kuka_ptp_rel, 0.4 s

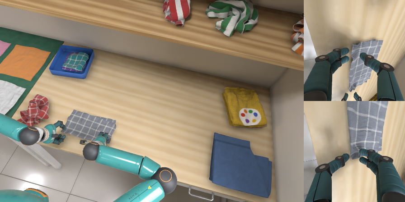R joints 89 66 -67 135 51 -81 87, 476 -126 818, 48 12 -87, 87 4 49, 24, tips 0 -21 145, 12 20 146, -12 20 147. L joints 99 59 -77 133 50 -84 -79, 472 93 817, 50 -7 -87, 87 3 50, 25, tips 0 22 145, 12 -21 147, -12 -21 147. Torso joints 380. Base. Camera 143 -402 1842, 53 8 -84, 25 -97 6

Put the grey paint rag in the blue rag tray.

R: PTP_REL {A1 3.71, A2 1.71, A3 1.56, A4 -3.20, A5 11.00, A6 0.42, A7 -4.39}
R: GRIP(31.4)
R: SET_thumb({thumb_x 0.0, thumb_y -3.7, thumb_z 0.2})
R: SET_index({index_x 0.0, index_y 2.4, index_z -0.1})
R: SET_middle({middle_x 0.0, middle_y 3.3, middle_z 0.2})
L: PTP_REL {A1 3.54, A2 3.31, A3 2.12, A4 -2.61, A5 11.50, A6 2.76, A7 -5.73}
L: GRIP(31.0)
L: SET_thumb({thumb_x 0.0, thumb_y 1.1, thumb_z -0.2})
L: SET_index({index_x 0.0, index_y -1.0, index_z 0.0})
L: SET_middle({middle_x 0.0, middle_y -2.4, middle_z 0.0})
SET_torso({t1 1.2})
